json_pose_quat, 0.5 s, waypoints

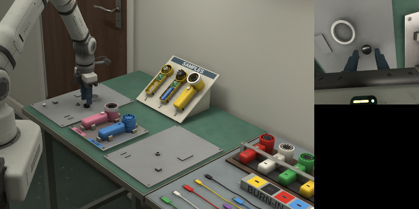R 591 -205 34, 0 1 -100, -85 -52 0, 38. Base. Camera -1230 -451 942, 89 -1 -45, 0 -100 2
{"arm": {"position": [0.591, -0.205, 0.034], "rotation": [0.003, -0.872, 0.489, 0.001], "gripper": 0.038}, "base": [0.000, 0.000, 0.000]}

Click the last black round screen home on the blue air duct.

{"arm": {"position": [0.591, -0.205, 0.017]}}
